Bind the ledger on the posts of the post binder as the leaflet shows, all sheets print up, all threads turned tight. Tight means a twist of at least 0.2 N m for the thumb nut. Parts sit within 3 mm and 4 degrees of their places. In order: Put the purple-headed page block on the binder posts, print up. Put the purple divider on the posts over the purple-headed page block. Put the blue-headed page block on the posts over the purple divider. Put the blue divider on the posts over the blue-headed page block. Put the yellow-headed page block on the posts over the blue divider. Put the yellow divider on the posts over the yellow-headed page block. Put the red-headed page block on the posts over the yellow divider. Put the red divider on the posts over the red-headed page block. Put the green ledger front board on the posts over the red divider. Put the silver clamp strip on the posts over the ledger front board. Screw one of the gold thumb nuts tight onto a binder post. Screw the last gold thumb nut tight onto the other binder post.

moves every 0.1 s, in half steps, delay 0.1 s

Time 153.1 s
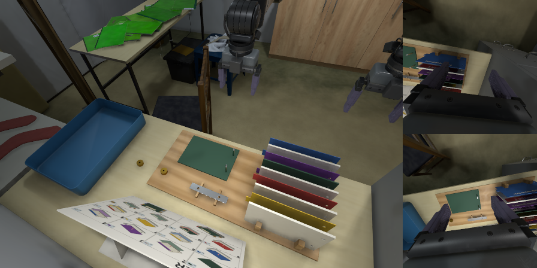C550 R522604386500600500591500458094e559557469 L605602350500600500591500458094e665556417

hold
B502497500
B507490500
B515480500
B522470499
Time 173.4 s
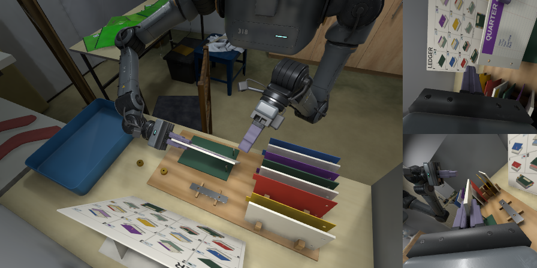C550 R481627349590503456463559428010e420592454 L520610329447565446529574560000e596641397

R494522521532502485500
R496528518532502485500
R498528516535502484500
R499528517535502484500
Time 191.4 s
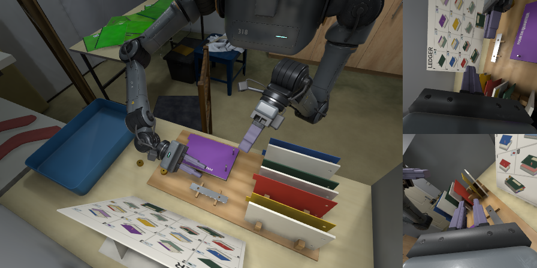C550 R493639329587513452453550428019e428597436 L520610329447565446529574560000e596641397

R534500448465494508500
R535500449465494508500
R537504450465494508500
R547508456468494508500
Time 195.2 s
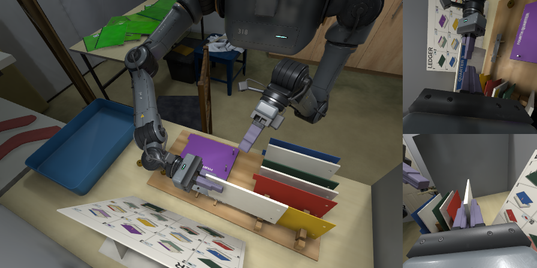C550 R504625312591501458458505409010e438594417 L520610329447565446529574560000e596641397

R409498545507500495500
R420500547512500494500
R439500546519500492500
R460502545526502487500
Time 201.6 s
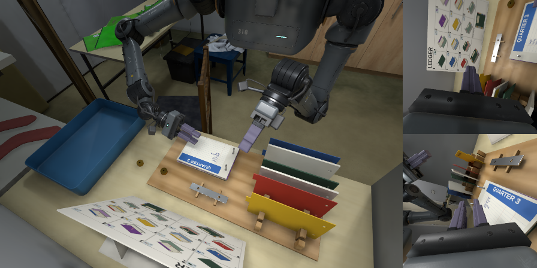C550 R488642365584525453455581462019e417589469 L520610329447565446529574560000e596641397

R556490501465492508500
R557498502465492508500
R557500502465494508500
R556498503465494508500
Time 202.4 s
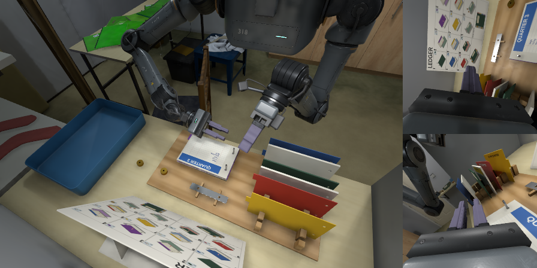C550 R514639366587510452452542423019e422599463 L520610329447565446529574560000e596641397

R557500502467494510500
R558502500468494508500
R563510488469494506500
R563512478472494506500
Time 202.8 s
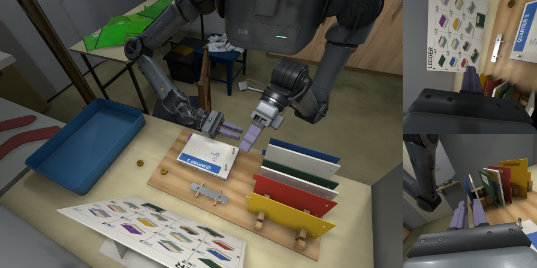C550 R527639366589504455455518413019e425604457 L520610329447565446529574560000e596641397

R553512478479496507500
R535510484486498504500
R518504494
hold
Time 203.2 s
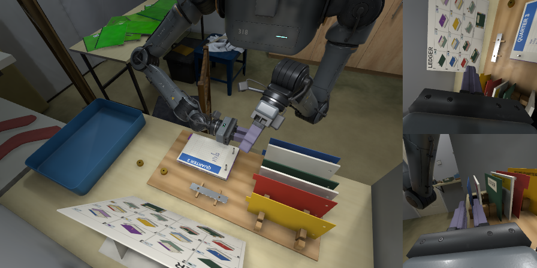C550 R538642362591500458458501409019e431610448 L520610329447565446529574560000e596641397

R500500500500500500500
hold
R503500500
R516500492
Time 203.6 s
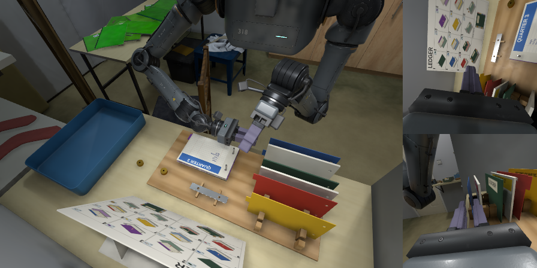C550 R539642362591500458458500409019e432610448 L520610329447565446529574560000e596641397

R534500483
R555500472
R567500466
R559498473
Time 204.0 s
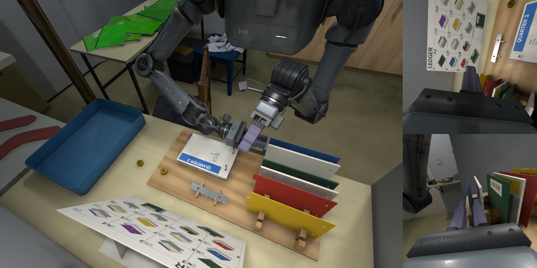C550 R548642358591500458458500409019e436613443 L520610329447565446529574560000e596641397

R540500481
R520502490
hold
hold
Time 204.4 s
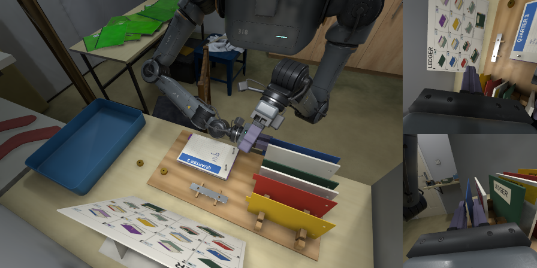C550 R556642354591500458458500409019e443617437 L520610329447565446529574560000e596641397

R500500500500500500481
hold
hold
hold
hold
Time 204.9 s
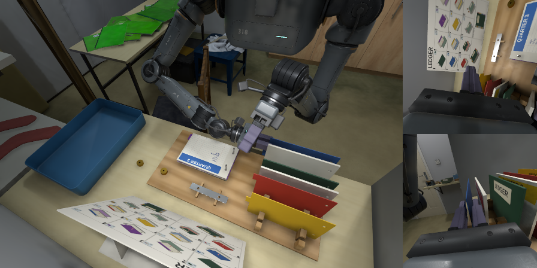C550 R556642354591500458458500409009e443617437 L520610329447565446529574560000e596641397

hold
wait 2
R496484502
R492466504
R484444508
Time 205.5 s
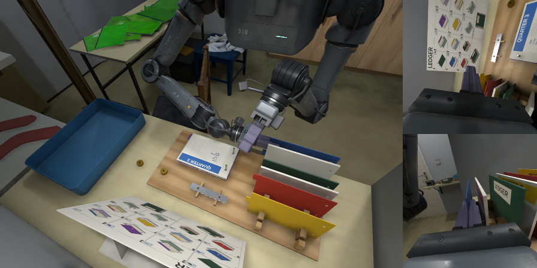C550 R556641354591500458458500409005e442616437 L520610329447565446529574560000e596641397

R473432512
R453444521501500498500
R432462531504500498500
R418480540511498493500
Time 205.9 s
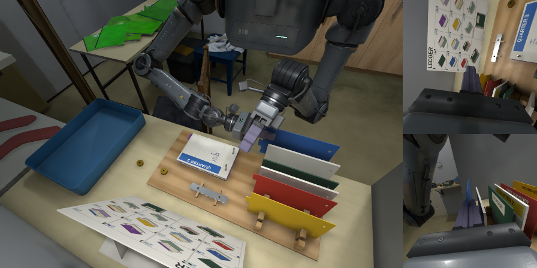C550 R549628357590500457457501410005e434610441 L520610329447565446529574560000e596641397

R413492543519498489500e452458567
R410496543526500487500
R407496544530500485500
R407498544531500484500
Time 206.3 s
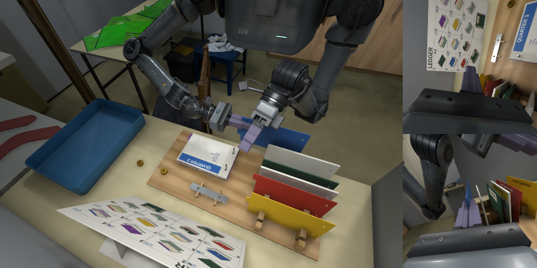C550 R530625366591500458458516411005e424601456 L520610329447565446529574560000e596641397

R408500542530500485500
R413502536531500486500
R418504527532500485500
R429510510532500485500
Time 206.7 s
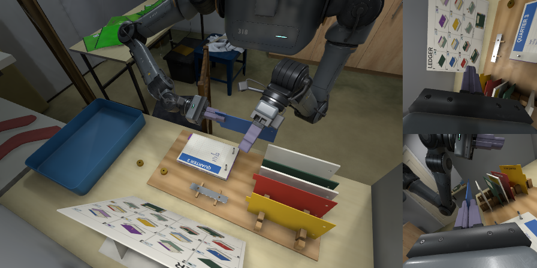C550 R510625375591501458461541418005e418591472 L520610329447565446529574560000e596641397

R438516495533502488500
R443518485533502488500
R447520484533502488500
R450522483534502489500
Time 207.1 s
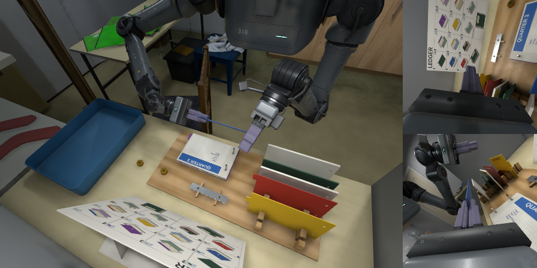C550 R495628375590502457466565432005e417588476 L520610329447565446529574560000e596641397

R452524483536502487500
R464526482534502486500
R474528482532502485500
R476530481534502486500
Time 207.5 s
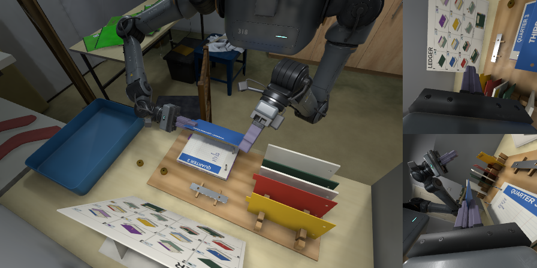C550 R485633372590505457473583452005e417589473 L520610329447565446529574560000e596641397

R479532481534502486500
R479532481534502486500
R481530482534502486500
R482530481533502488500
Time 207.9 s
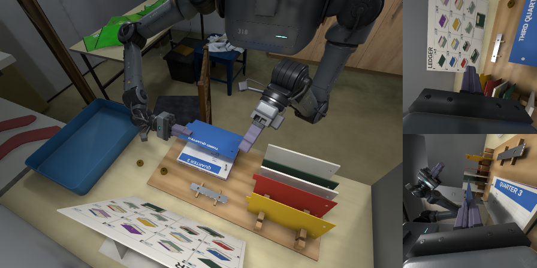C550 R480640367590506457482595476005e419593469 L520610329447565446529574560000e596641397

R481532482531500486500
R486532486524500489500
R490530490516502492500
R494524495510502497500
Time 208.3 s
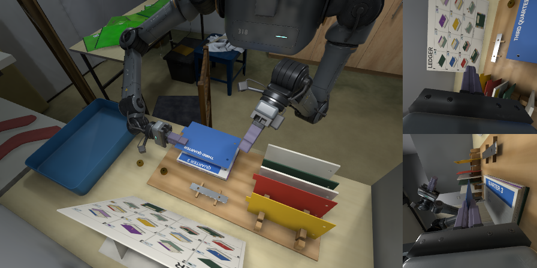C550 R476647364591507458492600499005e421597463 L520610329447565446529574560000e596641397

R498516499
R500506500500500500500
R500502500
hold
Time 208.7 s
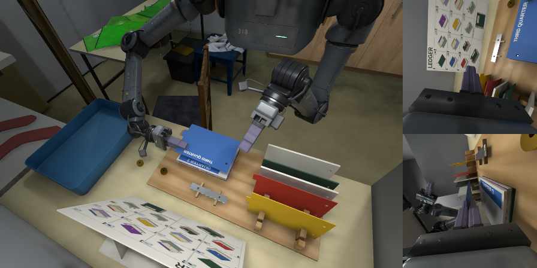C550 R475651363590508458493600503005e422598461 L520610329447565446529574560000e596641397

hold
R500506500
R501512498
R501520498
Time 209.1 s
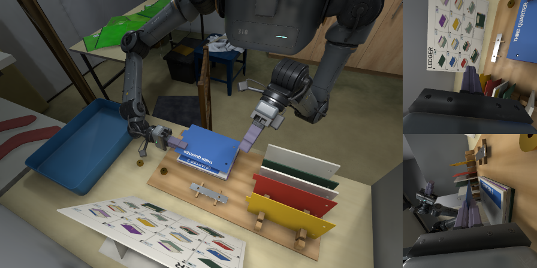C550 R475652363590508458493600503005e422598461 L520610329447565446529574560000e596641397

R500528500502500501500
R500528500503500505500
R500524500504500508500
R500514500503500505500
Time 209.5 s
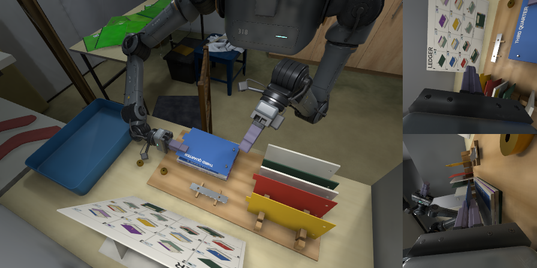C550 R475657363590510458491600504005e423600458 L520610329447565446529574560000e596641397

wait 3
R500500500
R500500500500500500522
hold
hold
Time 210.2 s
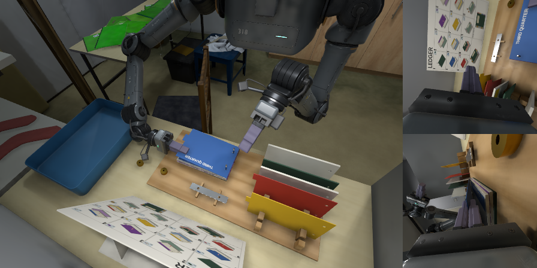C550 R475659363590513458489599506005e423600458 L520610329447565446529574560000e596641397

hold
hold
hold
hold
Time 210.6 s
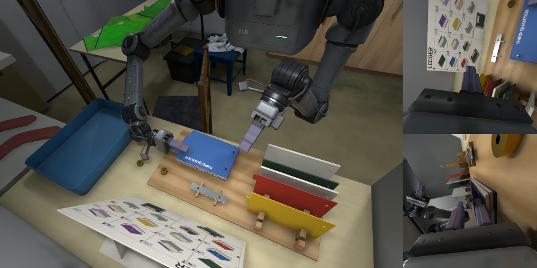C550 R475659363590513458489599506027e423600458 L520610329447565446529574560000e596641397

hold
R496500502502500507500
R488500506506500515500
R471498511510500520500
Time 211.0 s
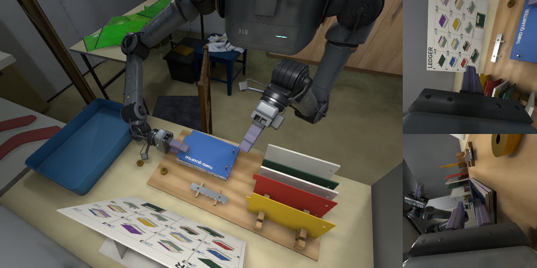C550 R475659363590516459485599507027e422599458 L520610329447565446529574560000e596641397

R460498519510500523500
R454492523507500521500
R458482521501500518500
R478468508490498515500
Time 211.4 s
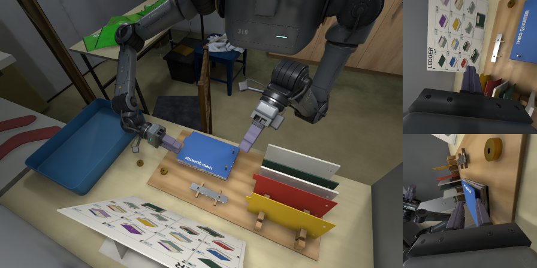C550 R466658367585532459470595512027e418591462 L520610329447565446529574560000e596641397

R502456497479494514492e489470517
R529456482470494512500e492482507
R547464473465494508500
R555472469464492507500
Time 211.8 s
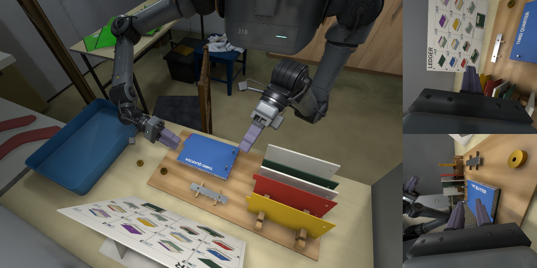C550 R468649365583534457460592494027e416585466 L520610329447565446529574560000e596641397

R556474468465492508500
R556472468465494508500
R555472469465494508500
R554476471465494508500
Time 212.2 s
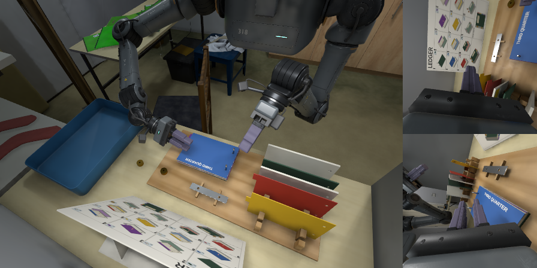C550 R481643358584527453456584468019e417587463 L520610329447565446529574560000e596641397

R552480470464494510500
R551486471463492509500
R547494473464492507500
R545500475465494508500
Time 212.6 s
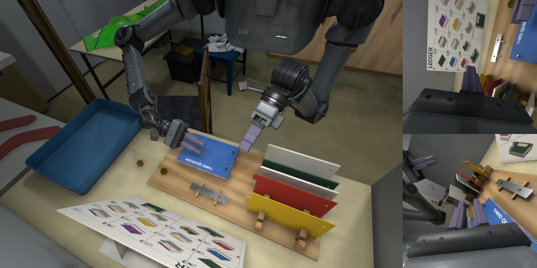C550 R492639352585519452453568444019e419591457 L520610329447565446529574560000e596641397

R544500476464494510500
R544500476464494510500
R545500475465494508500
R545500475465492508500
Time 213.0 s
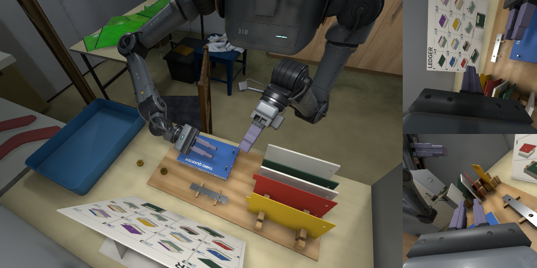C550 R502639347587512452452546425019e422596451 L520610329447565446529574560000e596641397

R545500475465492508500
R545500475465494508500
R548502474467494510500
R557508473468494508500
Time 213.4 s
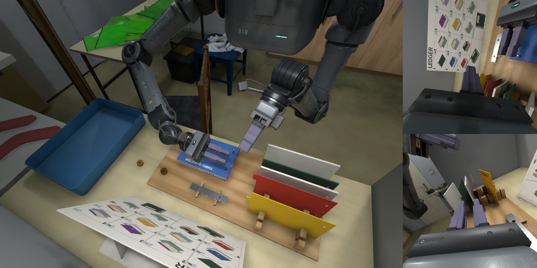C550 R513639341589505455455522413019e427600442 L520610329447565446529574560000e596641397

R561510471471494508500
R554512476479496507500
R539510483486498504500
R519506492493500502500
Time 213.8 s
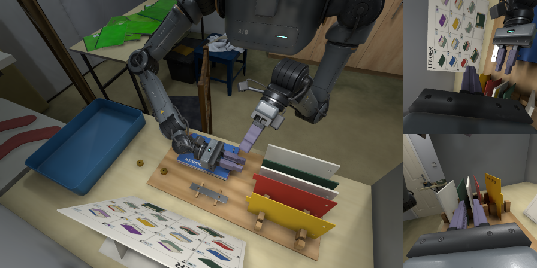C550 R525641335591501458458502409019e434604432 L520610329447565446529574560000e596641397

hold
R499500502500500500500
hold
R502500497
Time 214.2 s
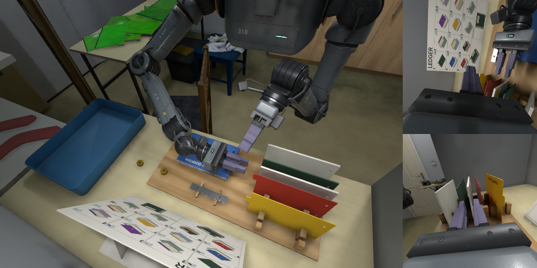C550 R526642335591500458458500409019e436605430 L520610329447565446529574560000e596641397

R521500489
R543500481
R566500468
R578500462
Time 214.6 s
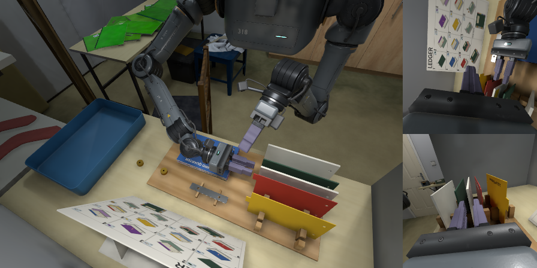C550 R533642332591500458458500409019e439606427 L520610329447565446529574560000e596641397

R570498466
R551500477
R527500488
hold
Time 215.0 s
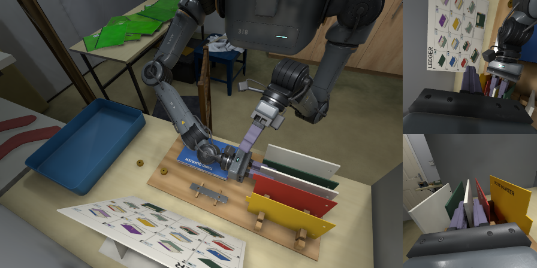C550 R547642325591500458458500409019e449609419 L520610329447565446529574560000e596641397

hold
R498500499500500500481
hold
hold
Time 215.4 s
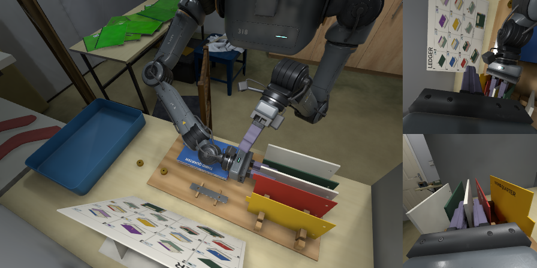C550 R547642325591500458458500409019e450609418 L520610329447565446529574560000e596641397

hold
hold
hold
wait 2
R498484503
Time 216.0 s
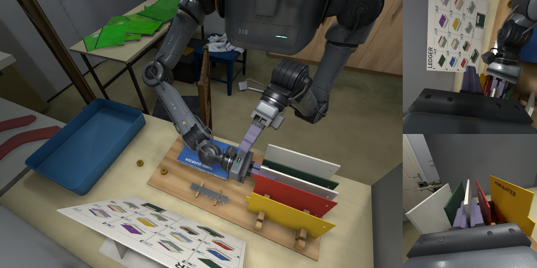C550 R547642325591500458458500409010e450609418 L520610329447565446529574560000e596641397

R492464504
R481442508
R469430514
R447442525
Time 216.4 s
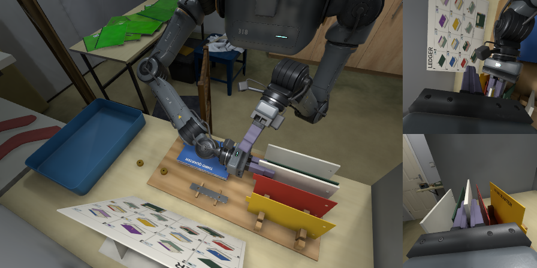C550 R544633326591501458458500409010e445606419 L520610329447565446529574560000e596641397

R427464534500500497500
R414482542502500497500
R407492544505500497500
R404496544505500497500
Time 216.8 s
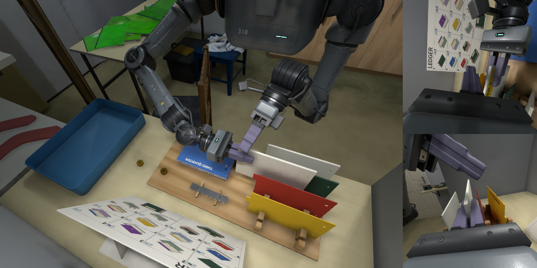C550 R527625334590501457457502410010e433600429 L520610329447565446529574560000e596641397

R403498546505498497500
R403498546507498495500
R405498543508500493500e467472561
R418500540512500494500
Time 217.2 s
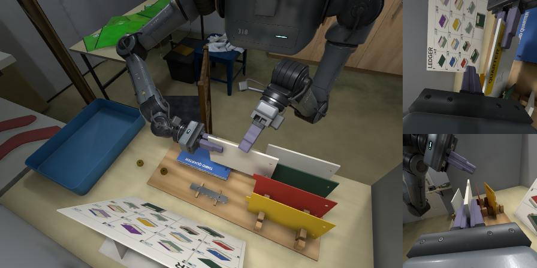C550 R506625344591500458458508410010e423594444 L520610329447565446529574560000e596641397

R433500534517500491500
R451502527526502487500
R464506520531502486500
R471506518534500486500
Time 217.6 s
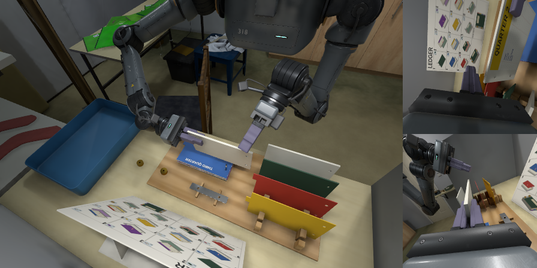C550 R492625351590501457458526413010e419590454 L520610329447565446529574560000e596641397

R472506516534502486500
R472506516534502483500
R472508519534502483500
R476510514535502484500
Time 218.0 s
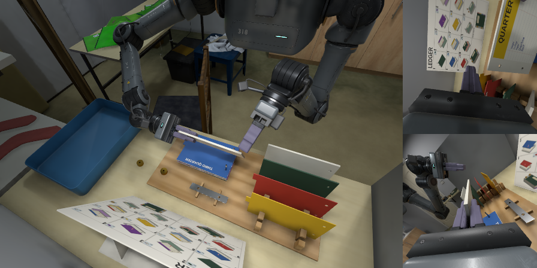C550 R485627355590502457462552424010e418589459 L520610329447565446529574560000e596641397

R481516511535502484500
R488522509534502486500
R492526507534502486500
R492530507535500484500
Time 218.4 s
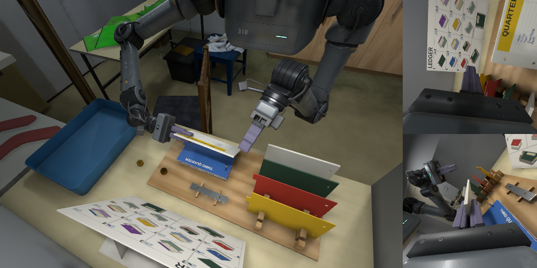C550 R482631358590504456468575442010e418590462 L520610329447565446529574560000e596641397

R495530506534500483500
R493528505534502483500
R495530506535502484500
R495530506534502486500
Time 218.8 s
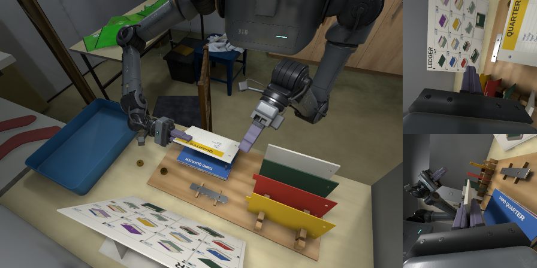C550 R480638359590505457478591464010e419593462 L520610329447565446529574560000e596641397

R495530506535502484500
R493530505535502484500
R493530505534500486500
R495530503527500488500
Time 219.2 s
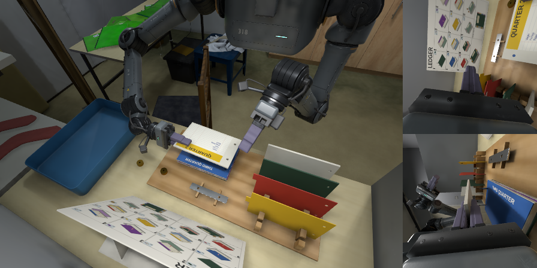C550 R479645361590507457488599491010e420596461 L520610329447565446529574560000e596641397

R498530503519500492500
R499524502509500495500
R500516500
hold
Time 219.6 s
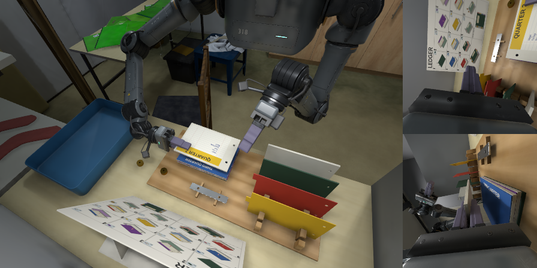C550 R478651361591507458493600503010e422598459 L520610329447565446529574560000e596641397

hold
hold
R498504499
R498508499
R500516500501500498500
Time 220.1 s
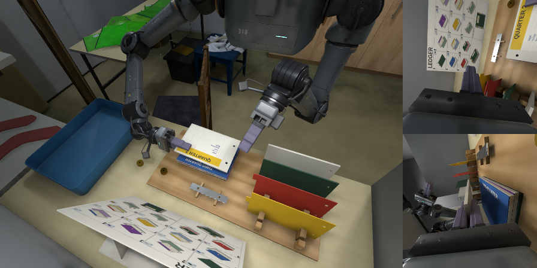C550 R478652361591507458493600503010e422599459 L520610329447565446529574560000e596641397

R500522500
R500524500502500501500
R503522500502500504500
R501516498504500508500
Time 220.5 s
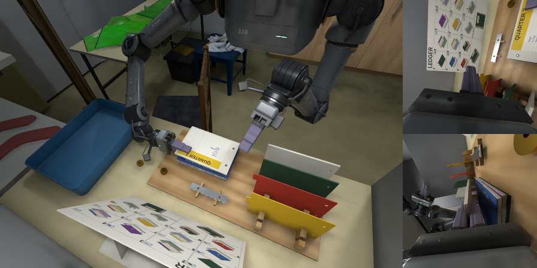C550 R478656361591508458493600503010e423600457 L520610329447565446529574560000e596641397

R500510500505500509500
hold
R500502500
R500500500500500500500
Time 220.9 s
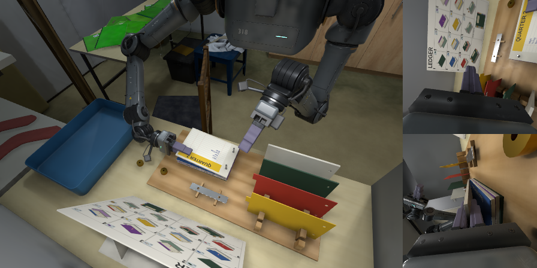C550 R479659361590514459487599506010e423599456 L520610329447565446529574560000e596641397

hold
R500500500500500500517
R500500500
hold
